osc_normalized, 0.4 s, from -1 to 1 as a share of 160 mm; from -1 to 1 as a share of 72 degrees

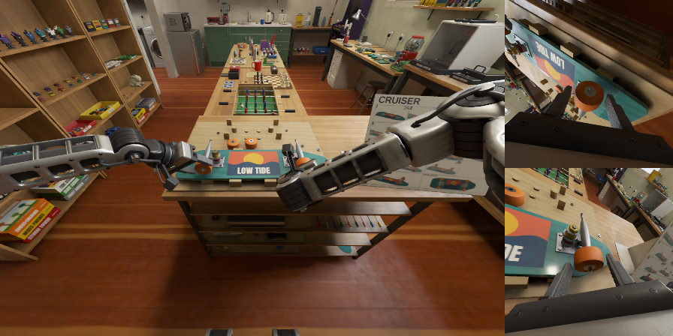R 505 -166 89, 81 -37 -45, 0 -76 64, 62. L 505 166 94, 48 -43 -76, -1 87 -50, 62. Base. Head 0 45. Camera 122 0 472, 71 0 -71, 0 -100 0

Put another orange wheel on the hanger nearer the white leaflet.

[-0.102, 0.052, 0.239, 0.000, 0.000, 0.000, -0.13, -0.058, 0.056, 0.265, 0.000, 0.000, 0.000, -0.13, 0.000, 0.000, 0.000, 0.000, 0.000]
